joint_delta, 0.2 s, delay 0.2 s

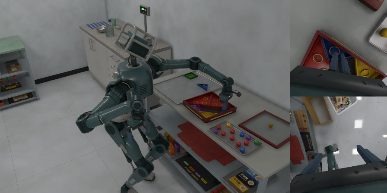R joints 149 94 -123 124 -78 113 -128, 298 -405 216, 0 -1 -100, -32 -95 1, 110. L joints 89 38 -99 63 -87 81 13, 584 300 51, 1 1 -100, -21 -98 -1, 8. Torso joints 338. Base. Camera 900 -1314 1118, -44 73 -52, 87 49 -5

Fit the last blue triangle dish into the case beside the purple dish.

L535620504620500530649504 B500500500
